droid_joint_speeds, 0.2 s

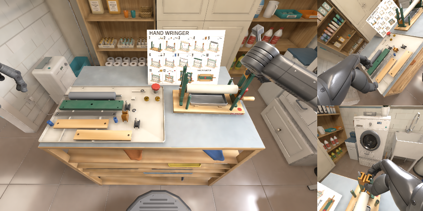R joints 68 54 -64 100 28 -101 136, 563 -399 1057, 57 -3 -82, -2 -100 2, 19, tips 16 28 124, 24 62 126, 6 61 125, -10 43 56, -22 42 51. L joints 135 98 -103 122 97 -82 6, 332 398 1163, 0 0 -100, -94 34 0, 53, tips 15 -13 124, 24 -80 126, 7 -81 126, -10 -41 66, -22 -39 59. Torso joints 351. Base. Head 0 50. Camera 72 0 1438, 64 0 -77, 0 -100 0

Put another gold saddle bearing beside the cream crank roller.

[-0.17, -0.03, -0.06, -0.04, -0.15, 0.11, 0.10, 0.96, 0.000, 0.000, 0.000, 0.000, 0.000, 0.000, 0.000, 0.000, 0.000, 0.000, 0.000, 0.000, 0.000, 0.000, 0.000, 0.00, 0.00, 0.00, 0.00, 0.00, 0.00, 0.00, 0.45, 0.000, 0.000, 0.000, 0.000, 0.000, 0.000, 0.000, 0.000, 0.000, 0.000, 0.000, 0.000, 0.000, 0.000, 0.000, 0.000, 0.000, 0.000, 0.00, 0.00, 0.00]
